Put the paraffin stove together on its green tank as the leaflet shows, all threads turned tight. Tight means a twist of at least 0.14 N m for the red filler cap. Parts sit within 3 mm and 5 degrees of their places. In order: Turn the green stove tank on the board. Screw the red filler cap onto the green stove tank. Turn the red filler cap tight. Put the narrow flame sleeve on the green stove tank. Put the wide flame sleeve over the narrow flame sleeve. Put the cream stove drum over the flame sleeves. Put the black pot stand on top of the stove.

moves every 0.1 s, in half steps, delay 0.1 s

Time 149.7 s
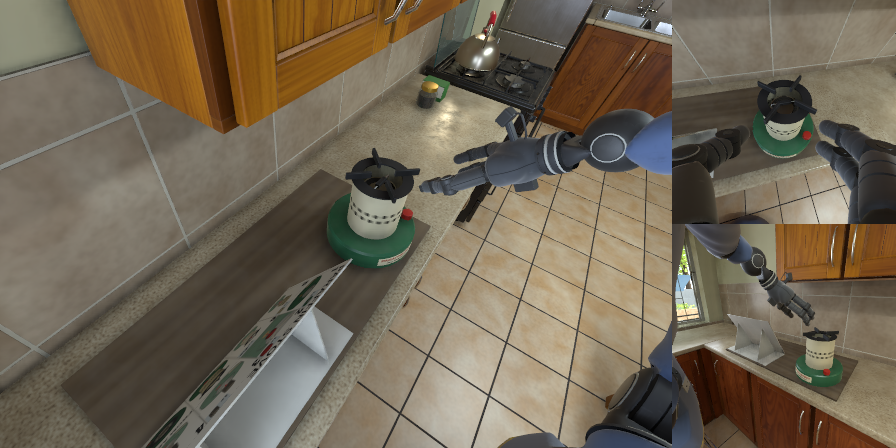C549 R561595370454570554577501564089t500443677i515555678m485555678e703538354

done
